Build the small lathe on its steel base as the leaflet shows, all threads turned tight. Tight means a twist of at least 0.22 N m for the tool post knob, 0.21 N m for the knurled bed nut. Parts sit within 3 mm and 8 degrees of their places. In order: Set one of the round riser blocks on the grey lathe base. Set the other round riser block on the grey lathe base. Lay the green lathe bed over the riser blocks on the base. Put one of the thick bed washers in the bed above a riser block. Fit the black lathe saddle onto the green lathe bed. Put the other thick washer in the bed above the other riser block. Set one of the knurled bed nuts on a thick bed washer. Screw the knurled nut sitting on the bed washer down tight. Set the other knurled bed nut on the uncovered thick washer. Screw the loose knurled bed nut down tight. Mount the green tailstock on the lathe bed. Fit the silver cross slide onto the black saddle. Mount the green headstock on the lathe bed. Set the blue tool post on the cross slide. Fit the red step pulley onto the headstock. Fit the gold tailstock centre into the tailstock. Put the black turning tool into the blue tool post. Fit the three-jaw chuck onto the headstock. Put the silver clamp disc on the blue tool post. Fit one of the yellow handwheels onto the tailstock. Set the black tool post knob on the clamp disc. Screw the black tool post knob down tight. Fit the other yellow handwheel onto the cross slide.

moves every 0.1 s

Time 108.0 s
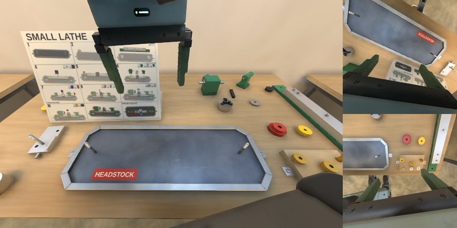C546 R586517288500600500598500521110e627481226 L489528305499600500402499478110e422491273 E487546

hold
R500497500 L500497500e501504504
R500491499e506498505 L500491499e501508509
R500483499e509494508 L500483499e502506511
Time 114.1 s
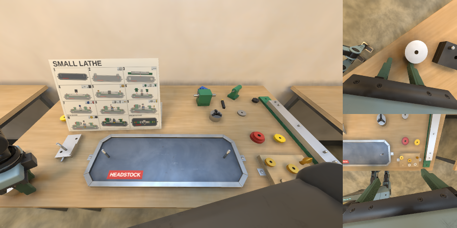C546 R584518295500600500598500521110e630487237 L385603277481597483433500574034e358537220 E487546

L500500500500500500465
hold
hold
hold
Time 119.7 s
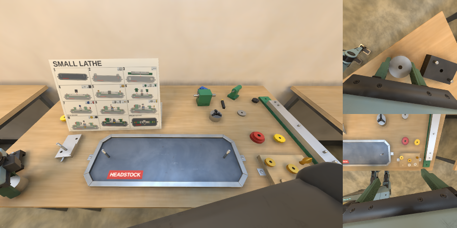C546 R584518295500600500598500521110e630487237 L373604275481597483433499574049e357538213 E487546

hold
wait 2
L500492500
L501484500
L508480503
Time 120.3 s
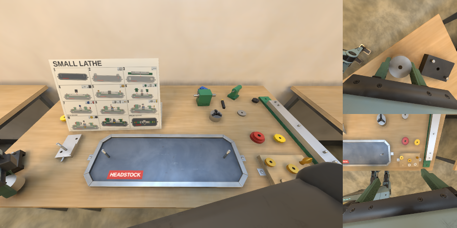C546 R584518295500600500598500521110e630487237 L374600275480597483433499574049e357537213 E487546

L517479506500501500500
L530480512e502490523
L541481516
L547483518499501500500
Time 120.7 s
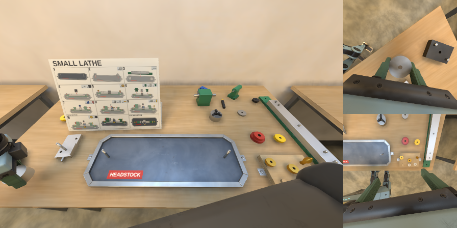C546 R584517294500600500598500521110e630487237 L388591280480597483433499575049e358534222 E487546

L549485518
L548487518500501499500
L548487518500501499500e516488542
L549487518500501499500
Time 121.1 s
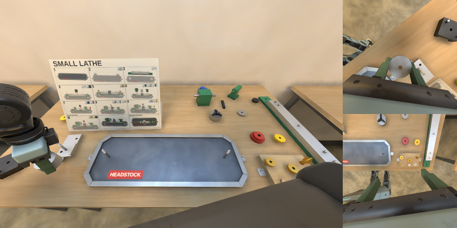C546 R584518295500600500598500521110e630487237 L408586288480597483435500576049e364531240 E487546

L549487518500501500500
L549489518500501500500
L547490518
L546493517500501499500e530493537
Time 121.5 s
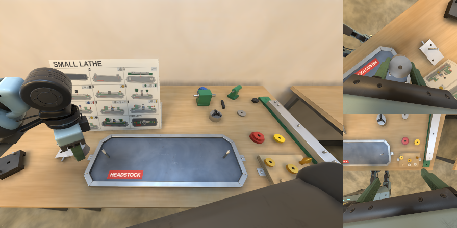C546 R584518295500600500598500521110e630487237 L429582296480596483436500576049e375527259 E487546

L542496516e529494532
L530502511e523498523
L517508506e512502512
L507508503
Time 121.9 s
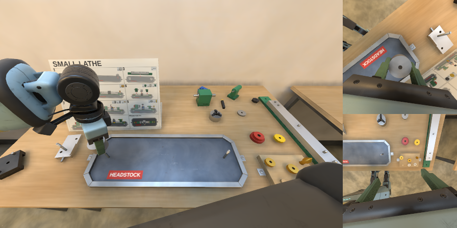C546 R584518295500600500598500521110e630487237 L440583300480597483436500577049e385526269 E487546

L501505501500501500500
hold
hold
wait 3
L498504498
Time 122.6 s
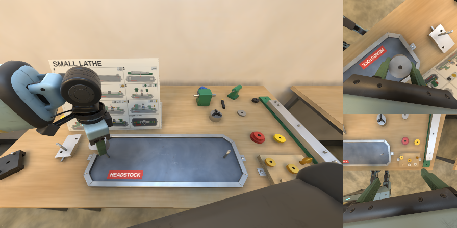C546 R584518295500600500598500521110e630487237 L440584300480597484437500577049e385527269 E487546

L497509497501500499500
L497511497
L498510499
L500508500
